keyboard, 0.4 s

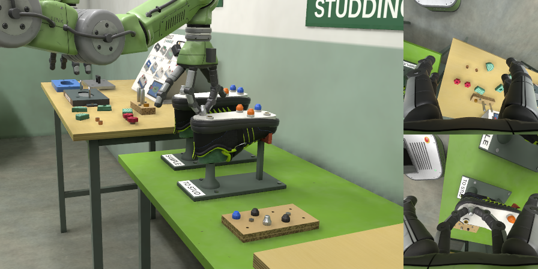R -7 200 1073, 0 100 0, 74 0 67, 126, tips 18 -99 131, 18 104 128, -18 13 148, -18 -13 148. L -392 154 1401, 0 100 0, -69 0 72, 126, tips 18 74 147, 18 -74 147, -18 -74 147, -18 74 147. Base. Camera 1159, 0 24 97, 100 -2 0

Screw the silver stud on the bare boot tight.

R> d9 w4 e34 middle 0 8 4 ring 0 -9 3 L> w1 B 0 0 0.1
